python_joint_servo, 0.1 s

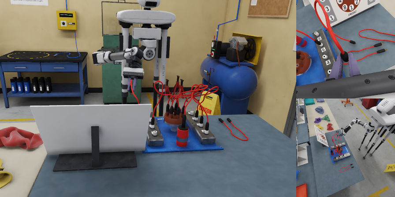R joints 77 85 -79 123 58 -82 59, 762 -153 213, 61 -17 -77, -26 -96 0, 15. Torso joints 674. Base. Camera 2011 -248 605, -93 14 -33, 14 99 4
arm.servo_j([1.343, 1.477, -1.374, 2.146, 1.005, -1.439, 1.035])
arm.gripper.move(0.015)
torso.move(0.674)
base.move(0.000, 0.000, 0.000)

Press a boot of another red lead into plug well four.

arm.servo_j([1.198, 1.439, -1.472, 2.118, 0.806, -1.441, 1.201])
arm.gripper.move(0.000)
torso.move(0.675)
